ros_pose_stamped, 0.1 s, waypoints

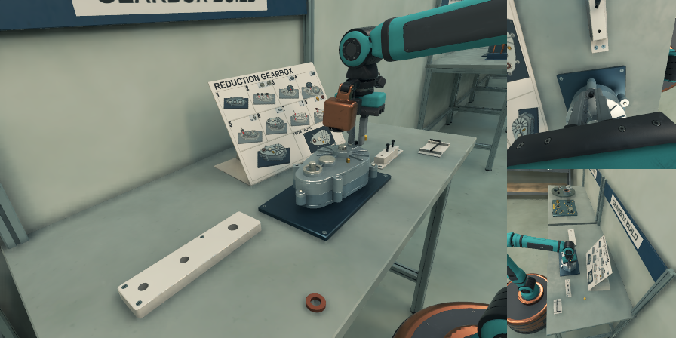R 476 -81 102, 1 0 -100, -100 -5 -1, 15. Camera 181 633 382, 62 -66 -42, -75 -65 -8
pose: {position: {x: 0.4756, y: -0.0807, z: 0.1019}, orientation: {x: -0.724, y: 0.690, z: -0.004, w: 0.001}}
gripper: {position: 0.0153}

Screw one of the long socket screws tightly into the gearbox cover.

pose: {position: {x: 0.4756, y: -0.0814, z: 0.1026}, orientation: {x: -0.904, y: 0.427, z: -0.001, w: 0.001}}
